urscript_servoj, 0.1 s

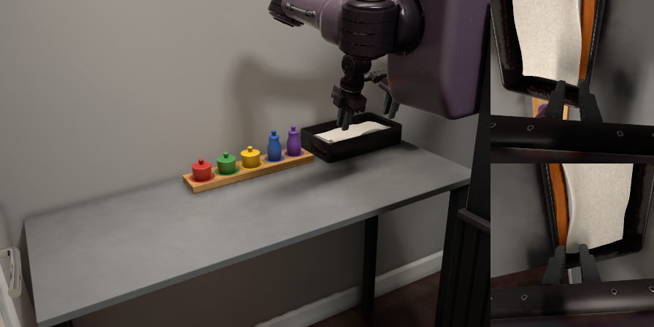R joints 98 51 -119 108 -56 -15 53, 503 -233 119, 28 1 -96, 96 0 28, 18. L joints 96 0 -117 85 -62 -8 85, 505 -50 119, 28 -1 -96, -96 1 -28, 17. Torso joints 793. Base. Camera -661 833 646, 83 -38 -41, -44 -89 -7
servoj([1.7041, 0.8978, -2.0799, 1.8768, -0.9846, -0.2657, 0.9251]) # right
rq_move(213) # right
servoj([1.6792, -0.0026, -2.0395, 1.4751, -1.0801, -0.1402, 1.4759]) # left
rq_move(215) # left
set_torso([0.793])
set_base([0.000, 0.000, 0.0000])

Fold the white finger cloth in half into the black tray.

servoj([1.7308, 0.8804, -2.0594, 1.8702, -1.0608, -0.1986, 0.9511]) # right
servoj([1.6985, 0.0146, -2.0073, 1.4784, -1.1168, -0.0715, 1.4614]) # left
set_base([0.000, 0.000, -0.0004])
